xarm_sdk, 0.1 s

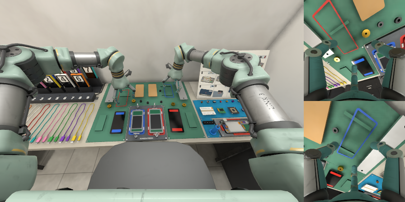R 651 -140 53, 0 8 -100, 2 -100 -8, 87, tips 0 -51 147, 45 26 147, -44 26 146. L 543 171 72, 0 1 -100, 3 -100 -1, 93, tips 0 55 146, 48 -27 147, -47 -27 147. Base. Head 0 48. Camera 106 0 517, 67 0 -75, 0 -100 0
right.set_servo_cartesian([650.6, -139.6, 52.7, -175.6, 0.1, 1.2])
right.set_gripper_position(522)
right.move_thumb(0.0, -51.4, 147.0)
right.move_index(45.0, 26.2, 146.7)
right.move_middle(-44.5, 25.8, 146.4)
left.set_servo_cartesian([542.7, 171.1, 72.1, -179.4, 0.2, 1.8])
left.set_gripper_position(557)
left.move_thumb(0.0, 54.7, 146.5)
left.move_index(47.7, -27.1, 146.9)
left.move_middle(-47.0, -27.0, 146.8)
base.move(0.0, 0.0, 0.0)
head.move(0.0, 48.0)

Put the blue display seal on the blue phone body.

right.set_servo_cartesian([650.6, -139.2, 52.6, -175.5, 0.1, 1.3])
right.set_gripper_position(526)
right.move_thumb(0.0, -51.7, 147.0)
right.move_index(45.2, 26.5, 146.7)
right.move_middle(-44.8, 26.1, 146.4)
left.set_servo_cartesian([571.1, 210.6, 61.5, -179.6, 0.0, 1.9])
left.set_gripper_position(561)
left.move_thumb(0.0, 54.5, 146.5)
left.move_index(48.0, -27.2, 146.9)
left.move_middle(-47.4, -27.1, 146.8)
base.move(0.0, 0.1, 0.0)
